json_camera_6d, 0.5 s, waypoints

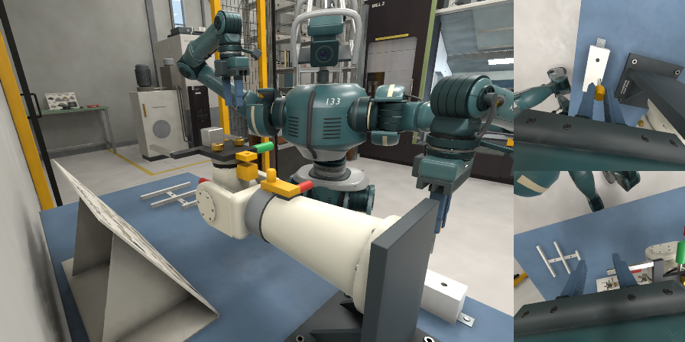R -69 -206 809, 4 95 32, 64 22 -73, 44. L 309 88 467, 3 95 31, -75 23 -62, 16. Base. Camera 417, -4 -95 -32
{"right": {"position": [-0.069, -0.206, 0.809], "rotation": [0.763, -0.241, 0.600, 0.645, 0.220, -0.732], "gripper": 0.044}, "left": {"position": [0.309, 0.088, 0.467], "rotation": [0.665, 0.213, -0.716, -0.746, 0.233, -0.623], "gripper": 0.016}, "base": [0.000, 0.000, 0.000]}

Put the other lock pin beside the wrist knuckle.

{"right": {"position": [-0.070, -0.206, 0.808], "rotation": [0.763, -0.241, 0.600, 0.645, 0.219, -0.732], "gripper": 0.044}, "left": {"position": [0.172, -0.045, 0.495], "rotation": [0.664, 0.212, -0.717, -0.747, 0.238, -0.621], "gripper": 0.000}, "base": [0.000, 0.000, 0.000]}
